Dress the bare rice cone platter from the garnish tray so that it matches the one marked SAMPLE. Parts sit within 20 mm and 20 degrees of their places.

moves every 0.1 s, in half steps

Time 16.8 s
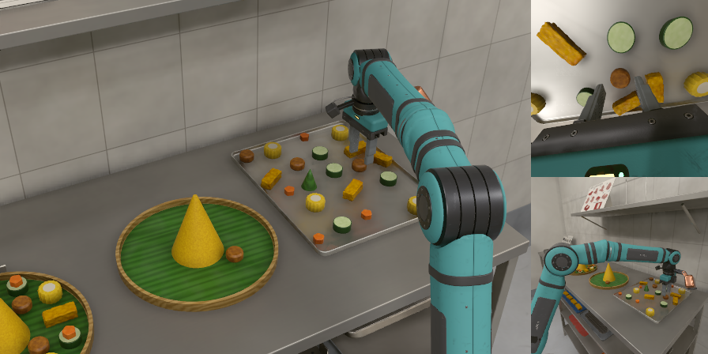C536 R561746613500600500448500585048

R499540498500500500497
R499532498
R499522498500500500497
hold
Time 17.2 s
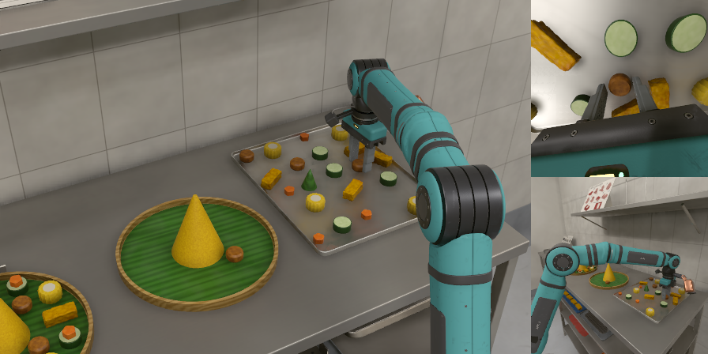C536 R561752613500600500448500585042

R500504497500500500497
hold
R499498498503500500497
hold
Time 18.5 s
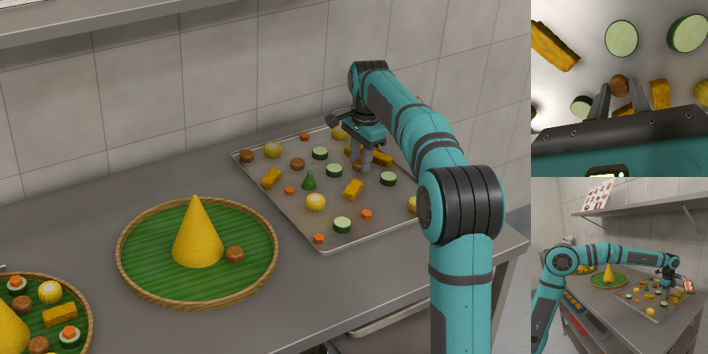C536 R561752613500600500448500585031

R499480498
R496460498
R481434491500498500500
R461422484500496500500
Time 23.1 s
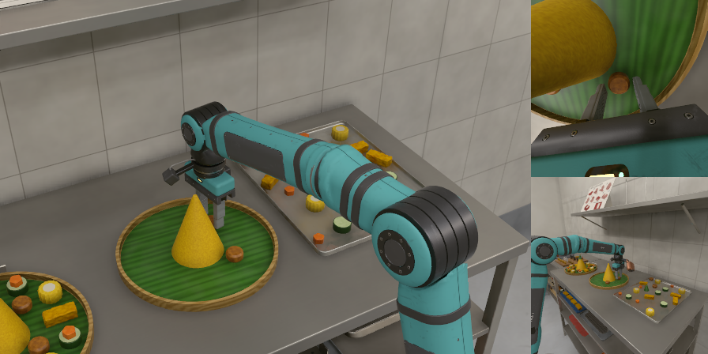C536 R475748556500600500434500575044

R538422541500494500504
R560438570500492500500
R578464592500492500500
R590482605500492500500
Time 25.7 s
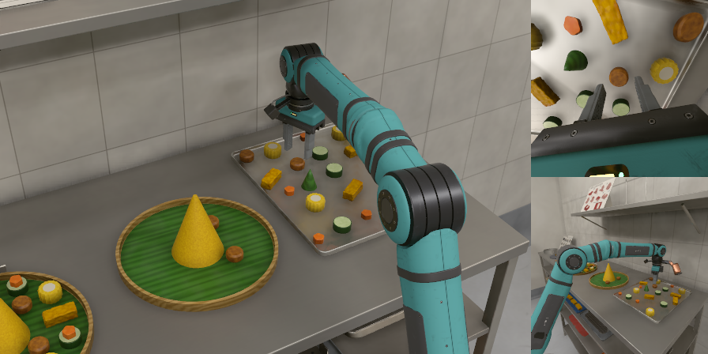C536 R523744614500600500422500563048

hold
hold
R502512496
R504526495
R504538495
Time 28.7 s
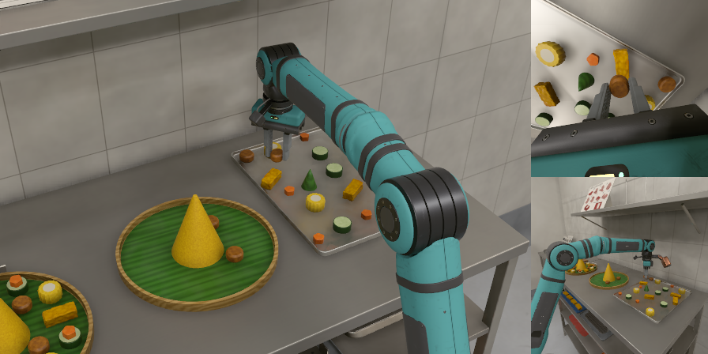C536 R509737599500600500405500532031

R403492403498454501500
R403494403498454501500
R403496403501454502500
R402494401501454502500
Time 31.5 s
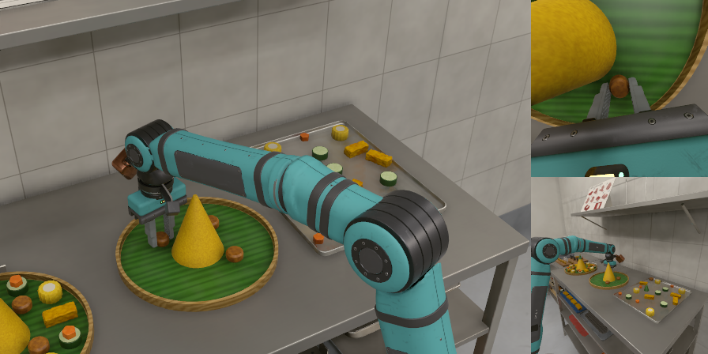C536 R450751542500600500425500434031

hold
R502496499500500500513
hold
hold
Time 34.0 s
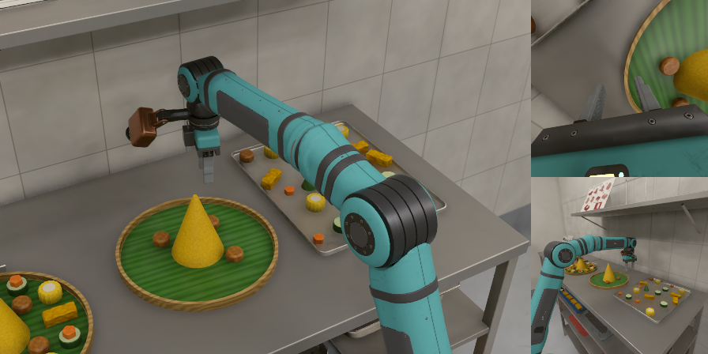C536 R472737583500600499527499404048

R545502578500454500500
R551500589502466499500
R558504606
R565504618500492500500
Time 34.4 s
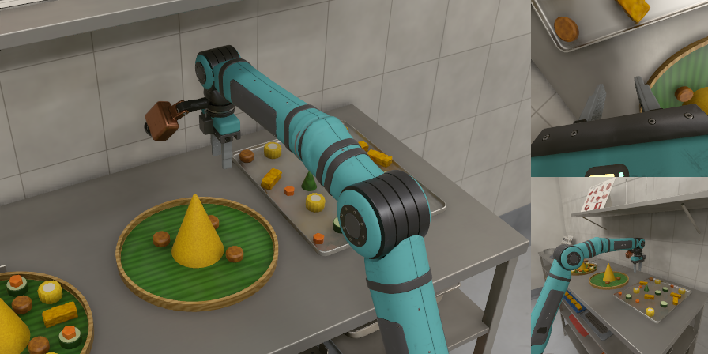C536 R480738598500600500544500410048

R569508623500498500500
R567510617
R560516605
R543524575
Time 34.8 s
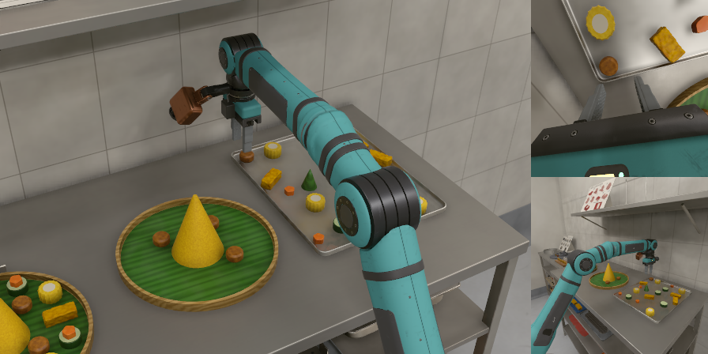C536 R491740617500600499545499411048

R526528545
R510520517
hold
hold
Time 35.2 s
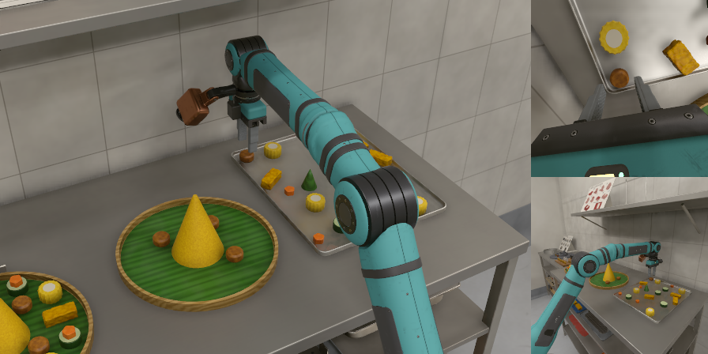C536 R493744621500600500545500410048

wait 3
R500498497
hold
hold
R500508497
R500520497
R500530497
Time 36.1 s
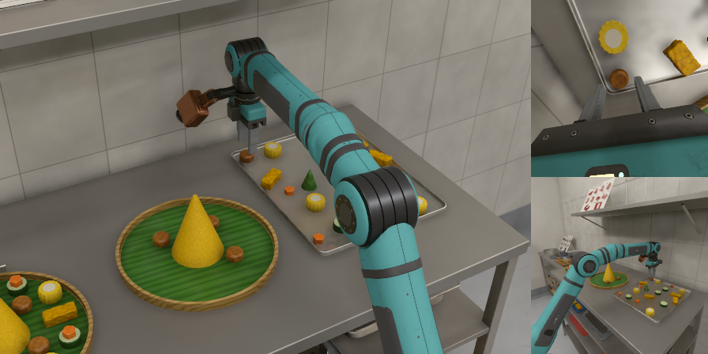C536 R493745621500600500545500410048

R502532499500500500497
R502524499500500500496
R502516499
R502506499501500502497
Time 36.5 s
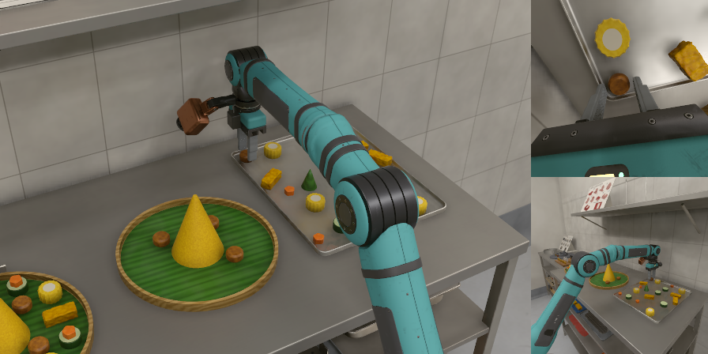C536 R493750621500600499545499410044

hold
hold
R500498497500500500497
hold
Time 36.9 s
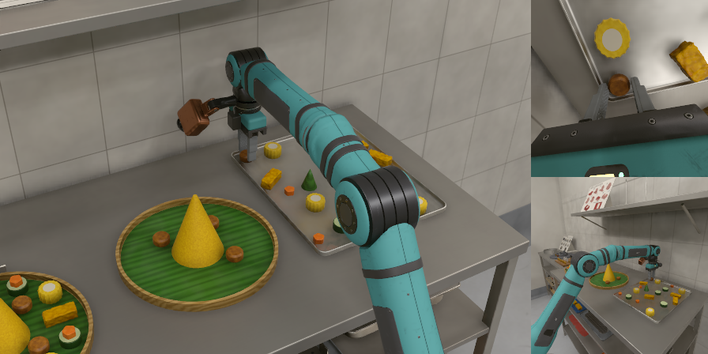C536 R493750621500600500545500410038

R500498497500500500497
hold
R502496499500500500497
hold
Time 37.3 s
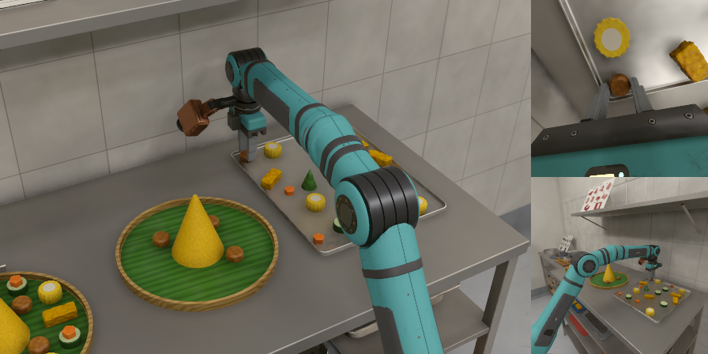C536 R493750621500600500545500410034

hold
hold
R500478497
R498458494500500500497
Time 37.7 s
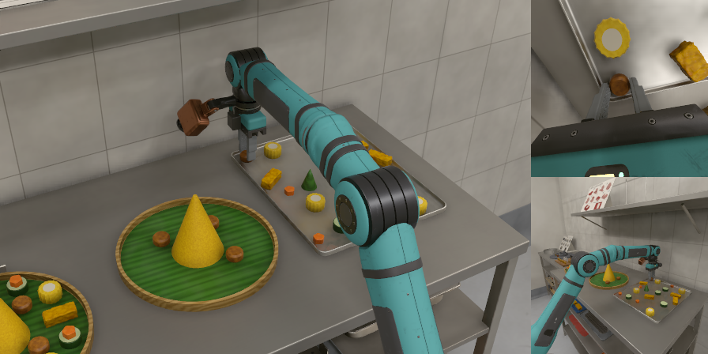C536 R493750621500600500545500410033

R488436477500500500496
R473426453500500500509
R451436424500500500497
R436450400500500500509
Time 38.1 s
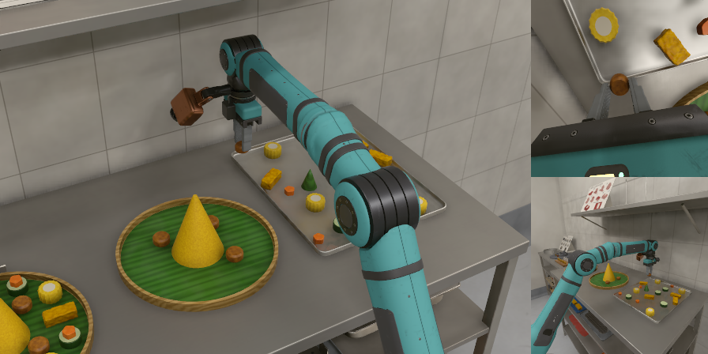C536 R489740615500600500545500410031

R428468386
R425480381500500500509
R425486379
R427490377500498500500
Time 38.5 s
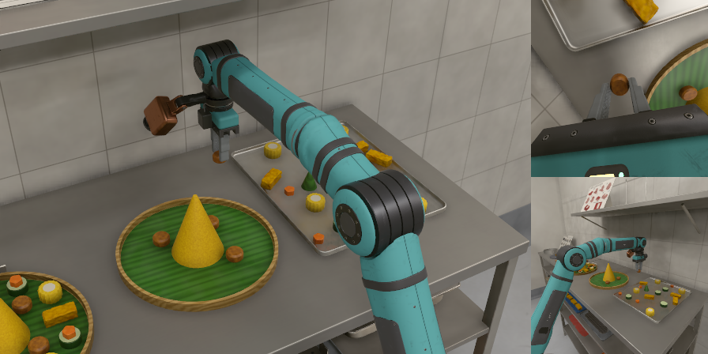C536 R476736596501600500544500410030

R428490376498494501500
R430490375498492501500
R433492376498490501500
R436494373498488501500
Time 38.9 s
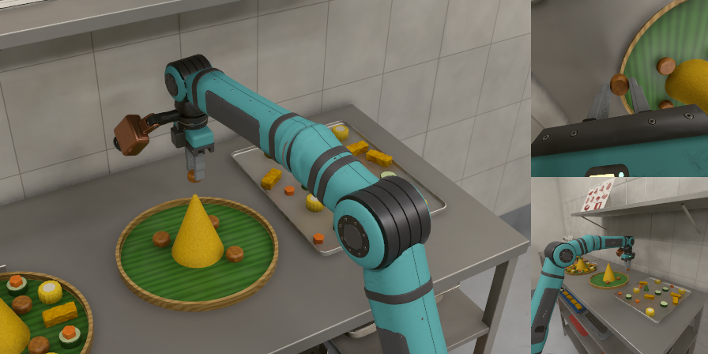C536 R464735576501600500548500412030

R441494372501488502500
R445494369500488503500
R455494364498488501500
R466496363498488501500
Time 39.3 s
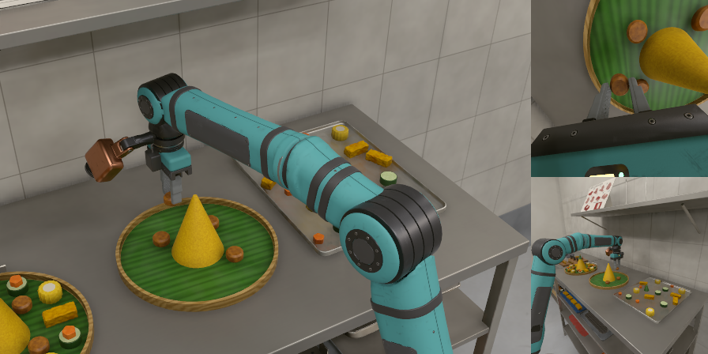C536 R454734554500600500554500416030

R485496362500488500500
R508498362500488500500
R539502367498488501500
R561510380498488501500
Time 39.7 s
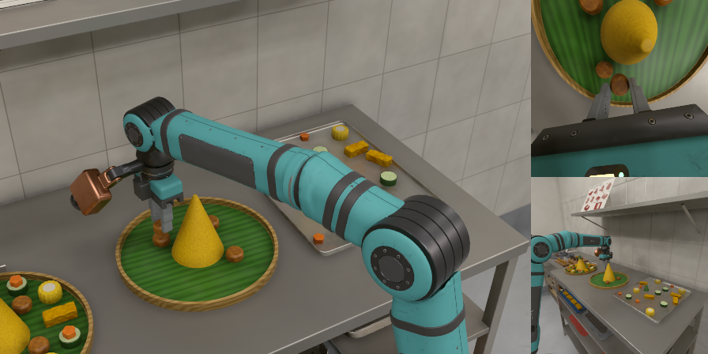C536 R453735532501600500560500420030

R569530404498488501500
R562548429498488501500
R541564457
R522564479500494500500
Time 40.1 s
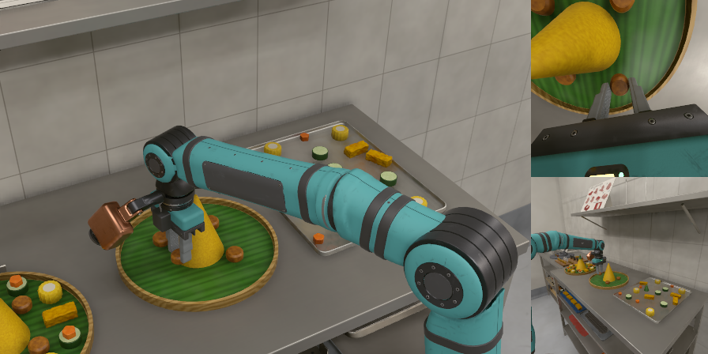C536 R463742518500600500565500424030

R510552493
R503534498
R503516498
R503504498500500500500
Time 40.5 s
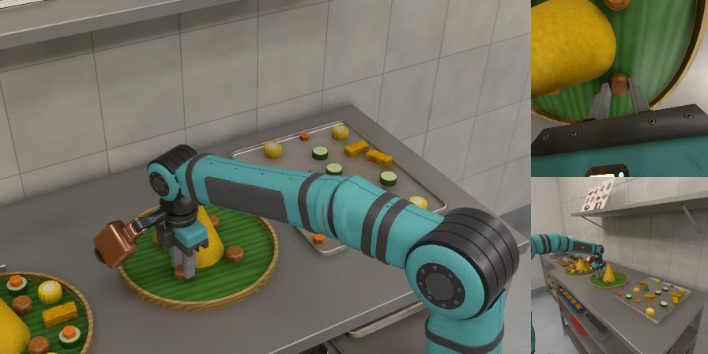C536 R464749517500600500566500425030

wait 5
R503496500
hold
hold
R503498500500500500514
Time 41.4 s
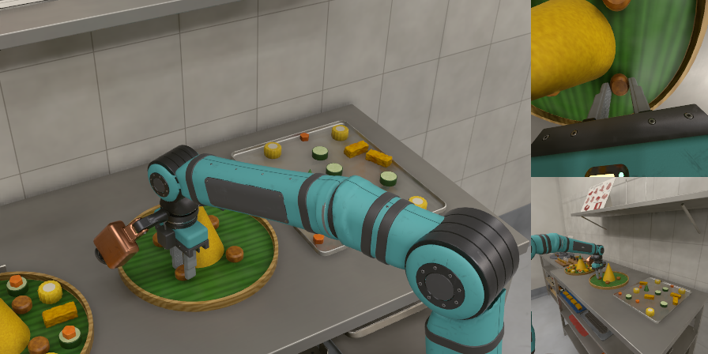C536 R464749517500600500566500425030

hold
hold
hold
R502486499
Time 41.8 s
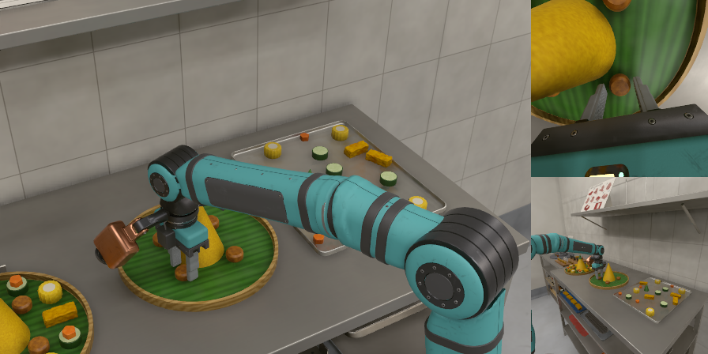C536 R464749517500600500566500425044

R502468499
R512442499500498500500
R528416497500494500500
R558406497500490500497
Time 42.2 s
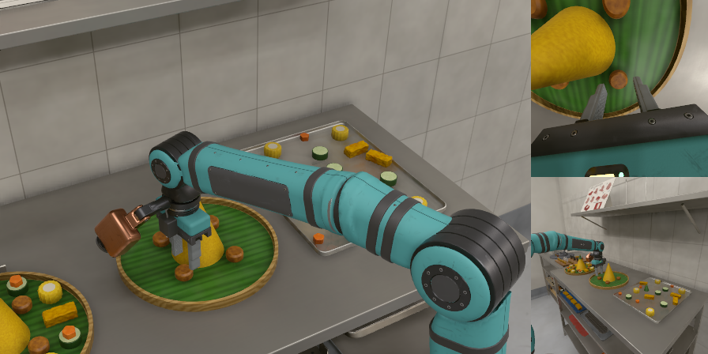C536 R466740517500600500567500426044

R590414501500488500500
R613432516500488500497
R623452538500490500500
R613468566500490500500
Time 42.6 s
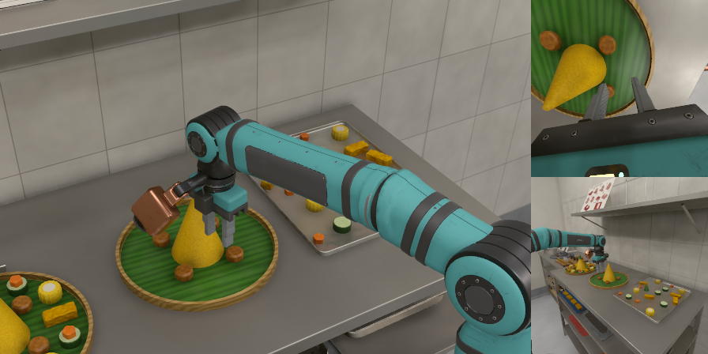C536 R484729520500600500572500431038

R598480592500490500500
R579492613500488500500
R564498627502488499500
R550504635500488497500
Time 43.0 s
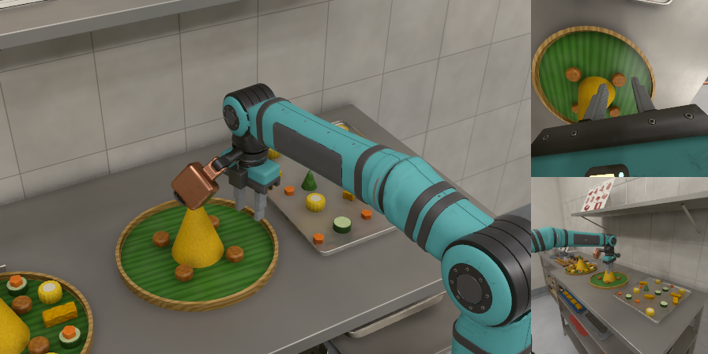C536 R497728539499600500577500436038

R542506638500488497500
R533510639502490499500
R529512640502490499500
R526514640502490499500
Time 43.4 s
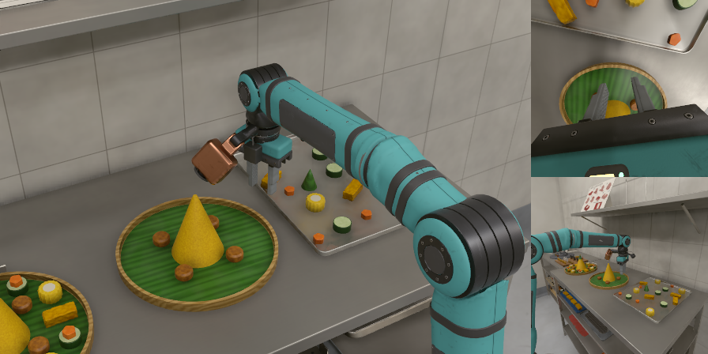C536 R503729562500600499581500441038

R523516639502488499500
R522520641500488500500
R519522637500488500500
R517534627500490500500
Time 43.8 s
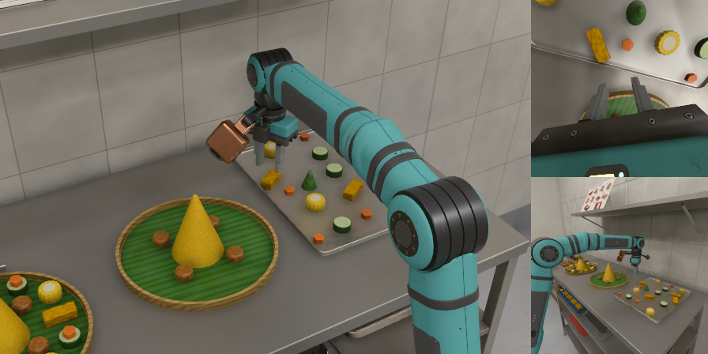C536 R506733585500600499585499447038

R515548608503490500500
R510554574503488500500
R508550541503488500500
R503536515502490499500
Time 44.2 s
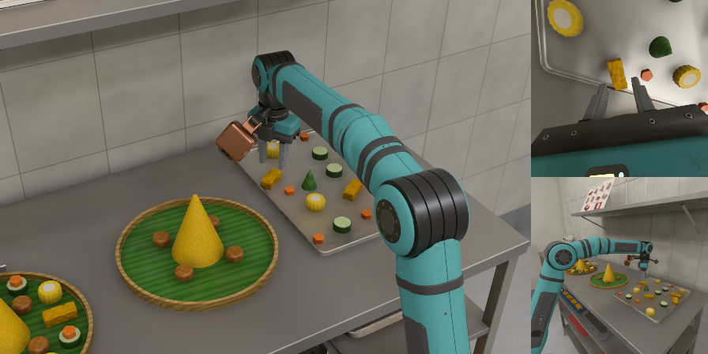C536 R508742598500600499588500452038

R501520502
hold
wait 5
R499496498
hold
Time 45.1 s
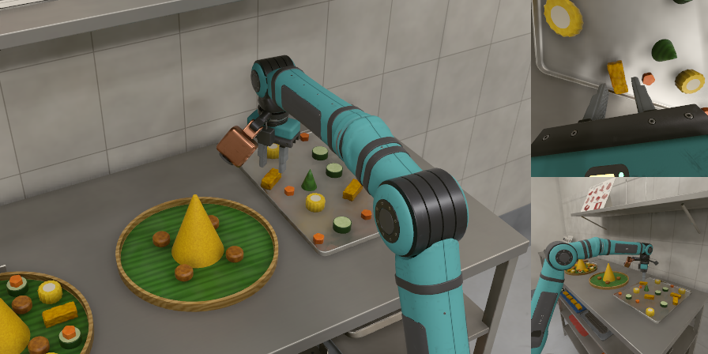C536 R508744598500600500589500454038

hold
hold
R502512499
R502528499
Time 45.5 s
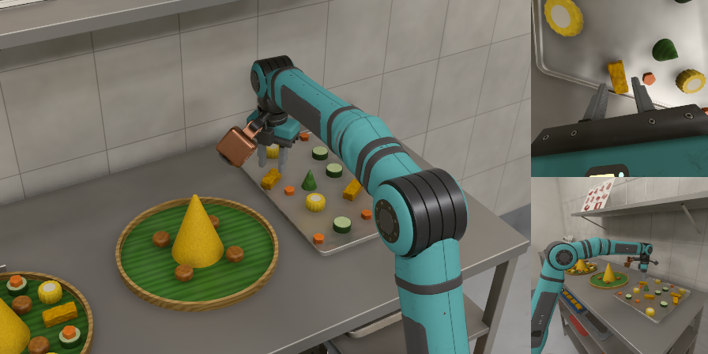C536 R508744598500600500589500454038

R502540499
R500542497500500500497
R500532497
R500520497
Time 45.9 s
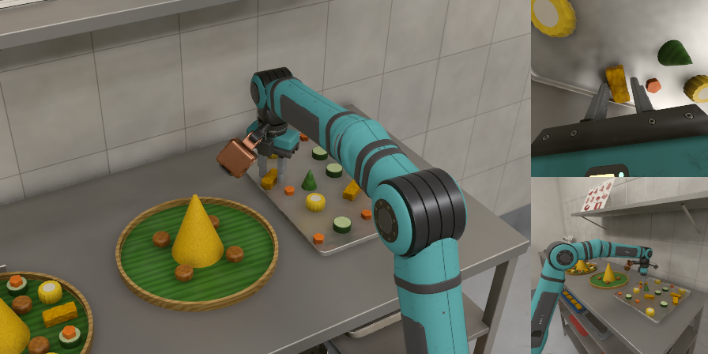C536 R508751598500600500589500454035

R502510499500500500497
hold
R502500499500500500497
hold
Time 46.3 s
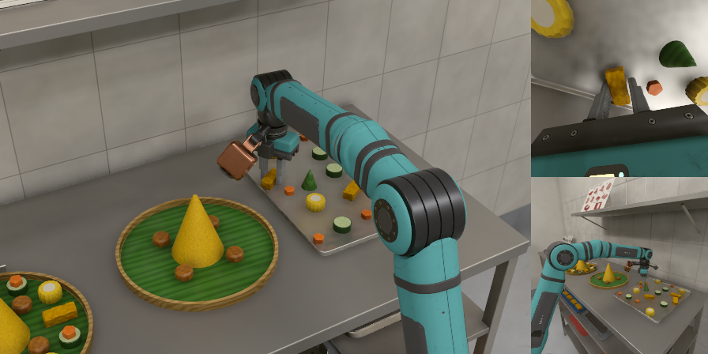C536 R508752598501600500589499454029

R500496497500500500497
hold
R500496500500500500497
hold
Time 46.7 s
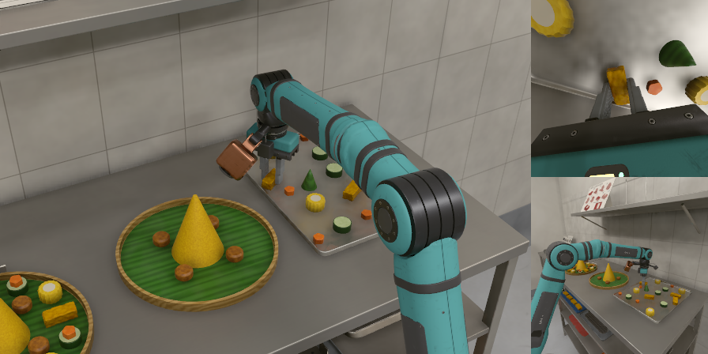C536 R508752598501600500589499454025

hold
hold
R500498497
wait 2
R500480497501502502500
R498460497501504502500
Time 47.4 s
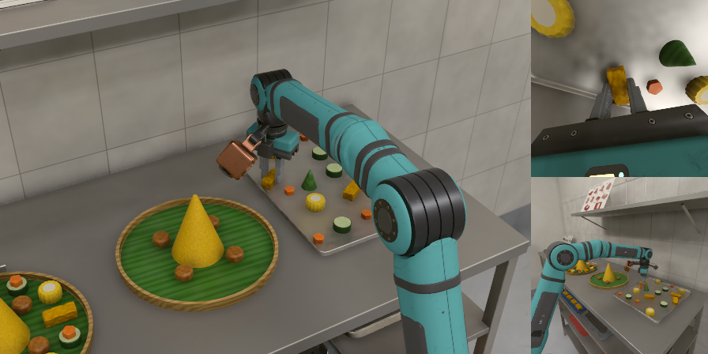C536 R508751598500600500588500453025

R481434491500512500500
R461420484500520500500
R425430473500526500500
R399448460500528500500
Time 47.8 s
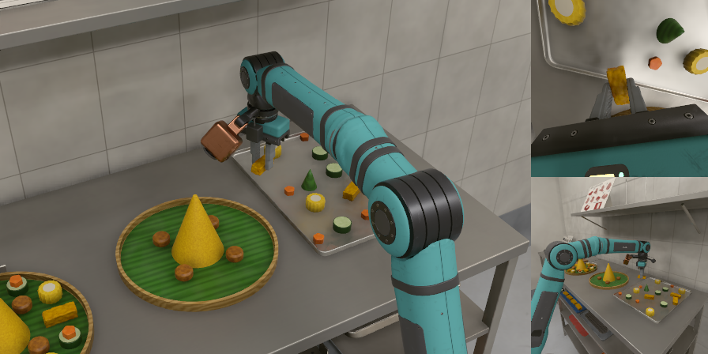C536 R500740595500600500583500444025

R379468450500528500500
R372480445500528500500
R375488438500528500500
R377492432501528502500
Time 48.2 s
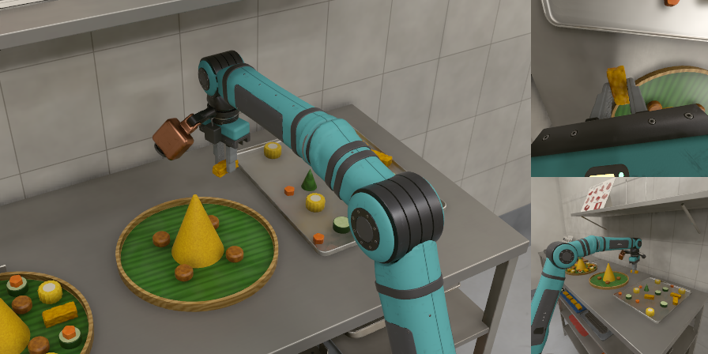C536 R479737587501600500572499431025

R385494421501530502500
R392492411501530502500
R405494399498528501500
R415494389498528501500
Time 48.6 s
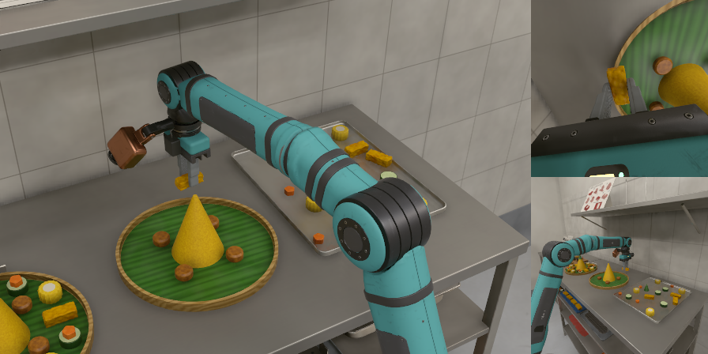C536 R460736572501600500559499419025

R430496378500526503500
R441496372501522502500
R454498367501514502500
R465500365
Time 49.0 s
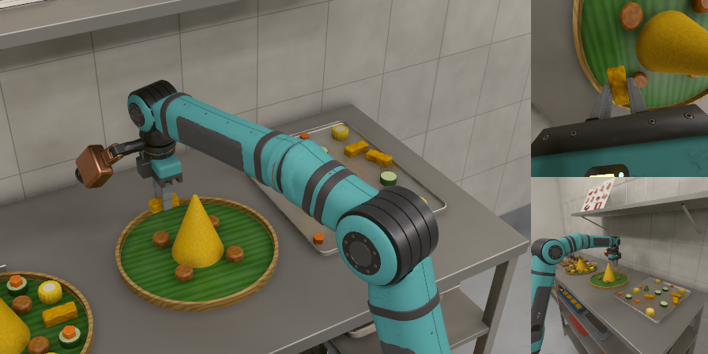C536 R450736551501600501549500413025

R473506363498502501500
R479512364
R482528379
R486546401
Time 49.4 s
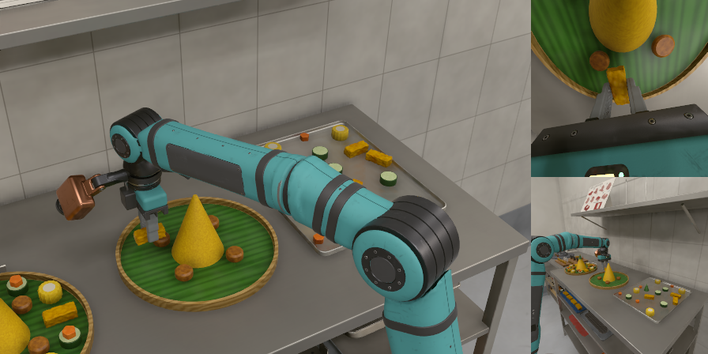C536 R446739529500600500549500413025

R493558433
R498560464
R501548484
R502536496
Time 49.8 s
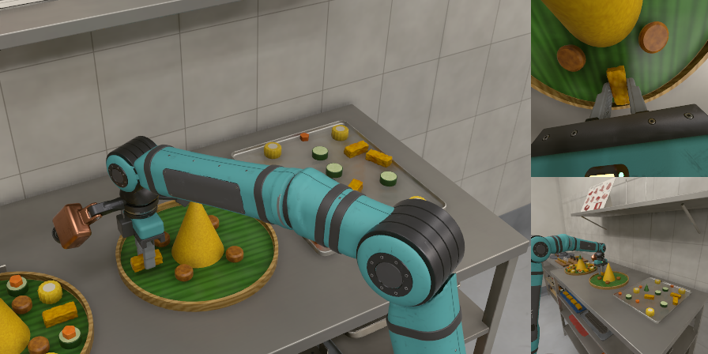C536 R445749523500600500549500413025

R502518499
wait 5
R503498500
hold
hold
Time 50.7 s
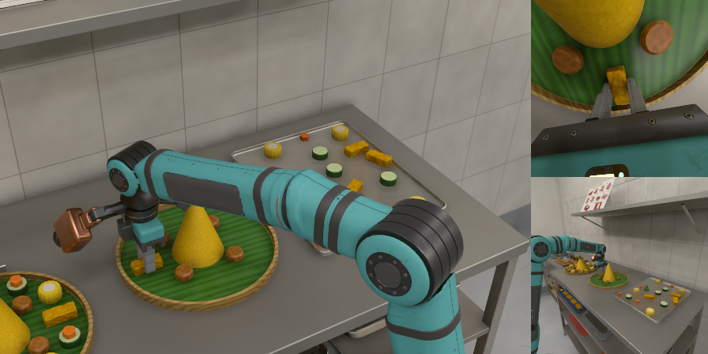C536 R445751523500600500549500413025

R504498499500500500509
hold
hold
hold
R502486499
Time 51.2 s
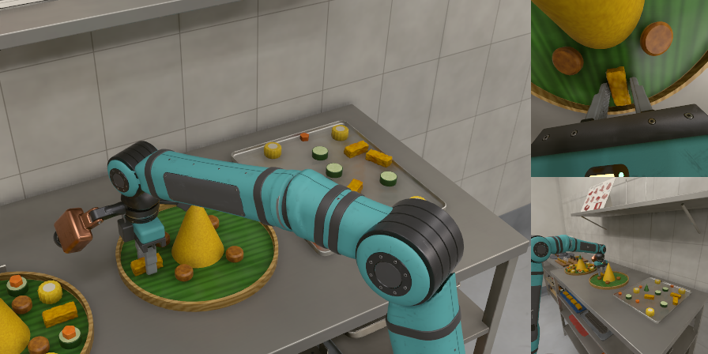C536 R445751523500600500549500413034

R502468499
R502442509500506500500
R503416528500514500500
R506410558500520500504
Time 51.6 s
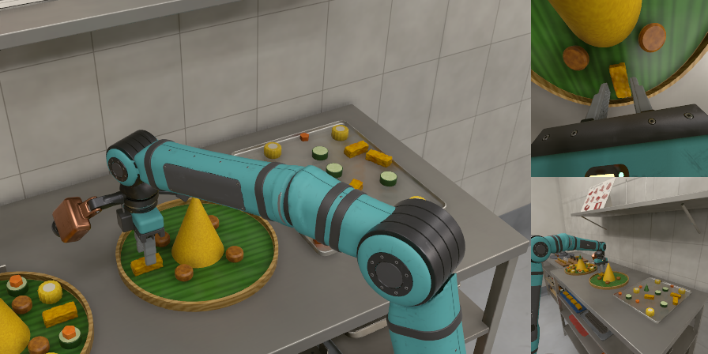C536 R445744524500600500546500411034

R509420590500524500500
R522440613500524500500
R538458626501524502500
R559472623501524502500
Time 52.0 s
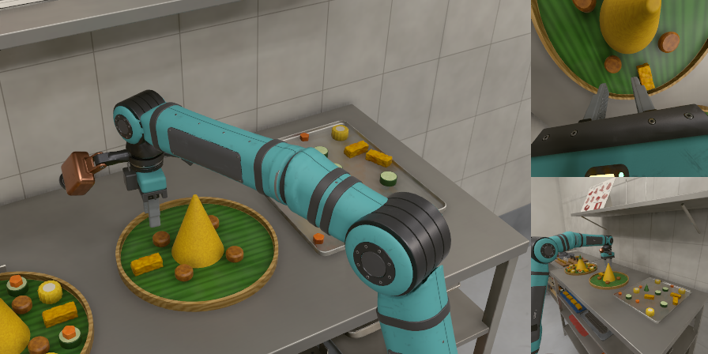C536 R448733541500600499534499406038

R577480617501524502500
R591488609502526499500
R602492601502526499500
R609496594502524499500
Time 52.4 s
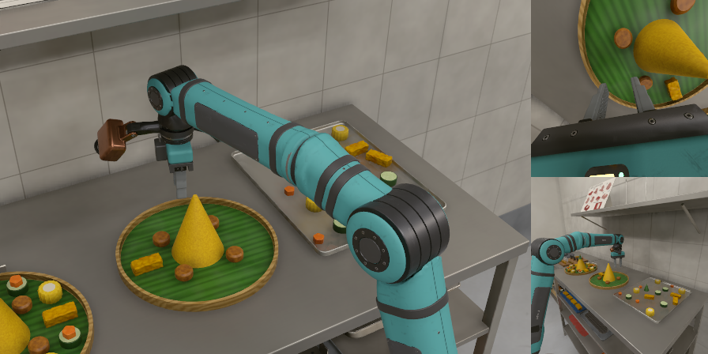C536 R461731560500600500520500402038

R614500587500524500500
R618502582500524500500
R621504577502524499500
R623504573502524499500
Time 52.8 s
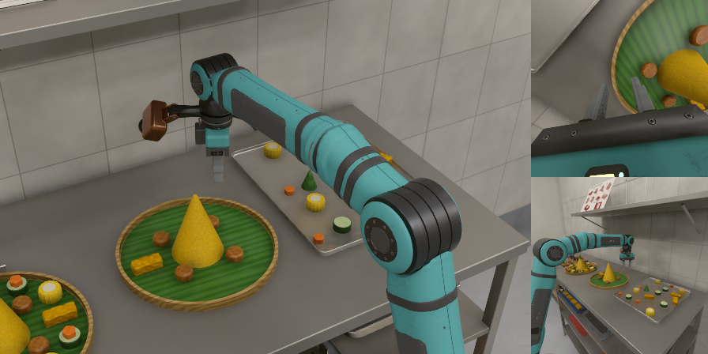C536 R481731574499600499506499400038

R625504572502524499500
R627504571502524499500
R627506568502524499500
R626506566502524499500
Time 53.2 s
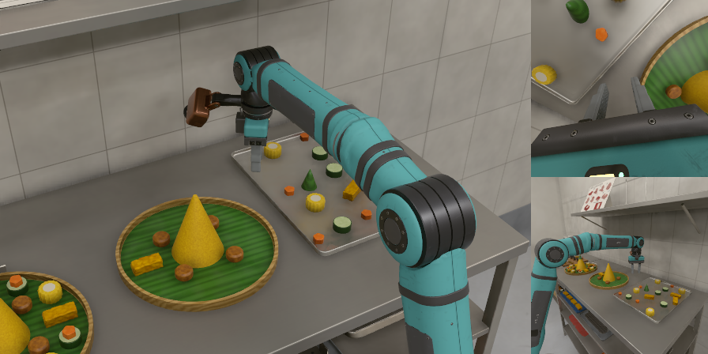C536 R502732586500600500492500400038

R628508565500526500500
R628508565500526500500
R629508564500524500500
R628508562502524499500
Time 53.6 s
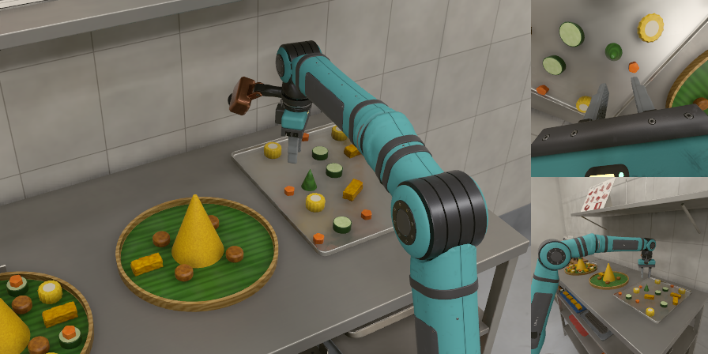C536 R523734597499600499477499403038

R628510562502524499500
R630510561500524497500
R630510561500524497500
R628512559500524497500
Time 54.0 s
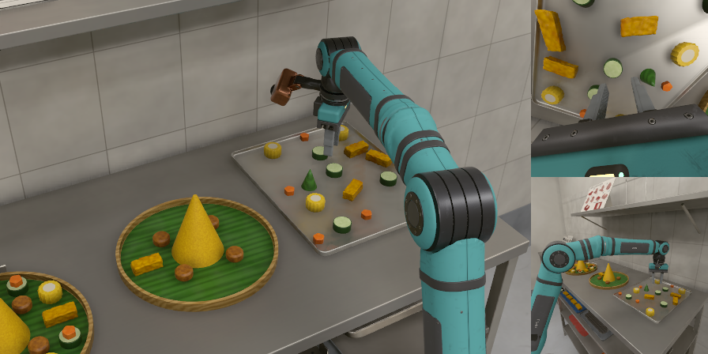C536 R544736607500600500464499407038

R628514559502524499500
R623516556500524500500
R616520553500524500500
R594524543500526500500
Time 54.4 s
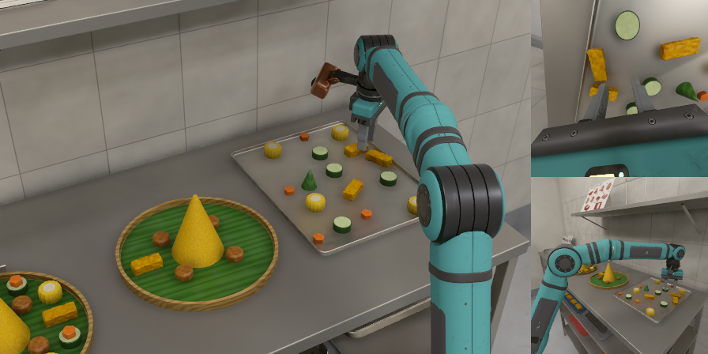C536 R565739617499600499451499413038

R563528528502526499500
R531522512502520499500
R512512503
hold
